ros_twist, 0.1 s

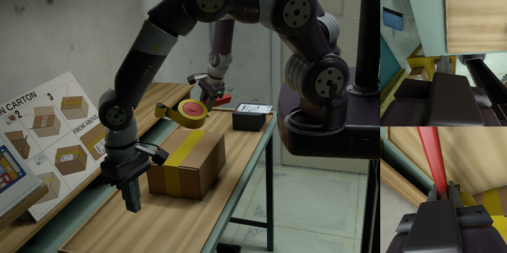R 454 -359 149, 36 -22 -90, -65 63 -42, 26. L 431 380 223, -1 0 -100, -36 -93 1, 0. Base. Camera 69 1061 740, 28 -87 -41, -96 -26 -9

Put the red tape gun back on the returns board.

right_twist: {linear: {x: -0.059, y: -0.033, z: -0.084}, angular: {x: 0.49, y: 0.18, z: -0.94}}
right_gripper: {position: 0.016}
left_twist: {linear: {x: 0.000, y: 0.000, z: 0.000}, angular: {x: 0.00, y: 0.00, z: 0.00}}
left_gripper: {position: 0.000}
cmd_vel: {linear: {x: 0.000, y: 0.000}, angular: {z: 0.00}}
